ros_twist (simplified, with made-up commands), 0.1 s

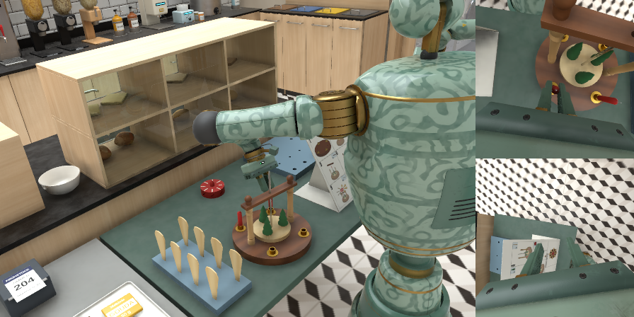R 452 -318 347, 39 -10 -92, -61 -78 -17, 46. L 318 318 102, -46 -19 -87, -37 93 -1, 12. Base. Camera -751 676 853, 85 -21 -48, -27 -96 -7

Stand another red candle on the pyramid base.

right_twist: {linear: {x: 0.000, y: 0.000, z: 0.000}, angular: {x: 0.00, y: 0.00, z: 0.00}}
right_gripper: {position: 0.046}
left_twist: {linear: {x: 0.000, y: 0.002, z: -0.037}, angular: {x: 0.00, y: 0.00, z: 0.00}}
left_gripper: {position: 0.000}
cmd_vel: {linear: {x: 0.000, y: 0.000}, angular: {z: 0.00}}
